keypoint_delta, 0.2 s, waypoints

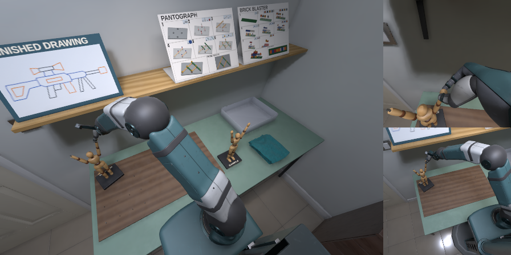R -502 586 473, -56 80 -23, -22 13 97, 2, tips 15 33 124, 16 56 125, 7 45 62. Base. Head -28 47. Camera 947, 0 73 68, 100 0 0

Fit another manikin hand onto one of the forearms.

R499503499501501504503500496t500510497i501490497m500500500 B500500500
